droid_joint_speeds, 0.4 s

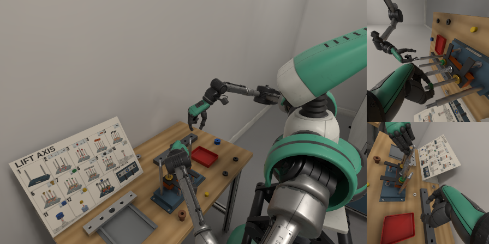R joints 73 53 -55 119 73 -74 15, 482 -101 963, 0 -1 -100, 71 71 -1, 17, tips 15 25 124, 15 69 125, 6 44 74, -10 40 66, -21 39 59. L joints 33 70 -25 128 92 -45 -82, 486 149 955, 74 -18 -64, 24 97 1, 9, tips 15 -30 124, 15 -63 125, 7 -45 64, -10 -43 57, -22 -42 52. Torso joints 212. Base. Camera 160 678 1498, 39 -77 -51, -89 -46 1

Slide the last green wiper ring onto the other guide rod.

[0.00, 0.00, 0.00, 0.00, 0.00, 0.00, 0.00, 0.82, 0.000, 0.000, 0.000, 0.000, 0.000, 0.000, 0.000, 0.000, 0.000, 0.000, 0.000, 0.000, 0.000, 0.000, 0.000, -0.54, 0.05, -0.04, -0.01, -0.11, 0.66, -0.54, 1.00, 0.000, 0.014, 0.005, 0.000, -0.016, 0.005, -0.002, 0.003, 0.003, 0.000, 0.000, 0.000, -0.001, 0.000, 0.003, 0.000, 0.000, 0.000, 0.000]
